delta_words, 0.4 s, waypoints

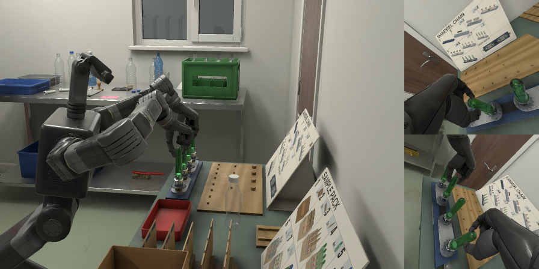R -78 455 1378, 4 100 4, 74 -5 67, 13, tips 15 29 124, 16 67 125, 7 45 62, -11 43 56, -22 42 50. L -49 455 1581, 0 100 0, -100 0 -5, 14, tips 16 -25 124, 16 -64 126, 6 -45 62, -10 -43 56, -22 -42 51. Base. Camera 1475, 0 27 96, 100 -1 0

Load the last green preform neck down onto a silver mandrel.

R left 6 up 58 near 12 tipaway 0 open 12t500491500i499507500m499499509r500497505l501497507 L left 2 up 53 away 19 open 11t499506500i499490500m500501509r500502508l501502505 B500500500
